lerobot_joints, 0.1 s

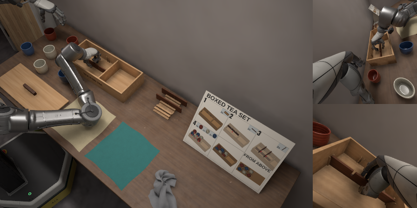R joints 59 36 -49 117 38 -95 63, 651 -57 41, 4 0 -100, 98 20 4, 30, tips 15 27 134, 26 74 136, 7 74 135, -11 43 71. L joints 72 74 -42 118 98 -72 13, 599 220 203, 0 0 -100, -64 77 0, 104, tips 9 10 133, 25 -112 135, 6 -113 135, -11 -113 131. Torso joints 535. Base. Camera 181 -1182 1300, 36 43 -83, 75 -66 -2
{"right_j1.pos": 59.3, "right_j2.pos": 35.9, "right_j3.pos": -49.3, "right_j4.pos": 116.9, "right_j5.pos": 38.3, "right_j6.pos": -94.6, "right_j7.pos": 62.7, "right_grip.pos": 29, "right_thumb_x.pos": 14.7, "right_thumb_y.pos": 27.2, "right_thumb_z.pos": 134.2, "right_index_x.pos": 25.8, "right_index_y.pos": 73.5, "right_index_z.pos": 135.5, "right_middle_x.pos": 6.5, "right_middle_y.pos": 73.9, "right_middle_z.pos": 135.1, "right_ring_x.pos": -10.8, "right_ring_y.pos": 43.2, "right_ring_z.pos": 71.0, "left_j1.pos": 72.4, "left_j2.pos": 74.1, "left_j3.pos": -41.6, "left_j4.pos": 117.7, "left_j5.pos": 98.4, "left_j6.pos": -72.5, "left_j7.pos": 12.7, "left_grip.pos": 100, "left_thumb_x.pos": 8.8, "left_thumb_y.pos": 10.0, "left_thumb_z.pos": 133.1, "left_index_x.pos": 24.9, "left_index_y.pos": -112.4, "left_index_z.pos": 134.9, "left_middle_x.pos": 6.5, "left_middle_y.pos": -112.6, "left_middle_z.pos": 135.3, "left_ring_x.pos": -11.3, "left_ring_y.pos": -113.2, "left_ring_z.pos": 131.3, "t1.pos": 534.8, "forward.pos": 0.0, "left.pos": 0.0, "turn_left.pos": 0.0}

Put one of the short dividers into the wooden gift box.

{"right_j1.pos": 60.5, "right_j2.pos": 35.9, "right_j3.pos": -48.3, "right_j4.pos": 117.0, "right_j5.pos": 39.7, "right_j6.pos": -95.8, "right_j7.pos": 62.6, "right_grip.pos": 29, "right_thumb_x.pos": 14.2, "right_thumb_y.pos": 26.5, "right_thumb_z.pos": 134.1, "right_index_x.pos": 25.8, "right_index_y.pos": 74.0, "right_index_z.pos": 135.5, "right_middle_x.pos": 6.5, "right_middle_y.pos": 73.9, "right_middle_z.pos": 135.0, "right_ring_x.pos": -10.8, "right_ring_y.pos": 43.4, "right_ring_z.pos": 70.4, "left_j1.pos": 72.4, "left_j2.pos": 74.1, "left_j3.pos": -41.6, "left_j4.pos": 117.7, "left_j5.pos": 98.4, "left_j6.pos": -72.4, "left_j7.pos": 12.7, "left_grip.pos": 100, "left_thumb_x.pos": 8.8, "left_thumb_y.pos": 10.0, "left_thumb_z.pos": 133.1, "left_index_x.pos": 24.9, "left_index_y.pos": -112.4, "left_index_z.pos": 134.9, "left_middle_x.pos": 6.5, "left_middle_y.pos": -112.6, "left_middle_z.pos": 135.3, "left_ring_x.pos": -11.3, "left_ring_y.pos": -113.2, "left_ring_z.pos": 131.3, "t1.pos": 534.8, "forward.pos": 0.0, "left.pos": 0.0, "turn_left.pos": 0.0}
